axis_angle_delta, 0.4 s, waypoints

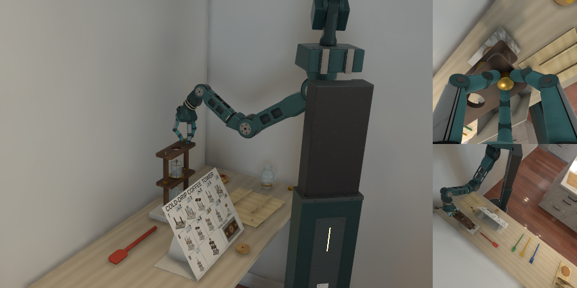R 438 462 329, 1 1 -100, -34 -94 -1, 21, tips 0 -17 150, 16 9 151, -18 10 152. Base. Camera -1635 702 1094, 92 -17 -35, -17 -99 3

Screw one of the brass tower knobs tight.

position: -0.1 0.0 0.1; rotation: -0.01 0.01 1.00 44.2; gripper: 2.9; thumb: 0.0 -0.4 0.0; index: 0.5 0.2 -0.1; middle: -0.4 0.2 -0.1
base: 0.0 0.0 0.0
